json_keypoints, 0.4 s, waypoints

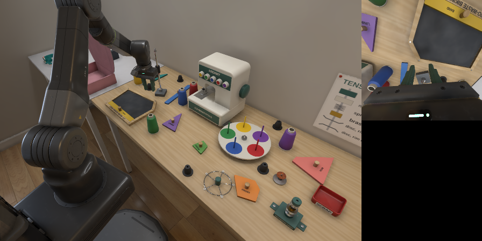R 639 169 110, 6 2 -100, -17 99 0, 36. Base. Camera -74 -506 709, 62 42 -66, 52 -85 -5
{"arm": {"points": [631.2, 166.7, 230.2, 643.7, 141.1, 110.3, 634.1, 196.0, 110.6]}, "base": [0.0, 0.0, 0.000]}

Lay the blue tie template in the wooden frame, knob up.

{"arm": {"points": [712.4, 101.1, 238.6, 741.1, 88.6, 119.4, 706.3, 132.2, 119.5]}}
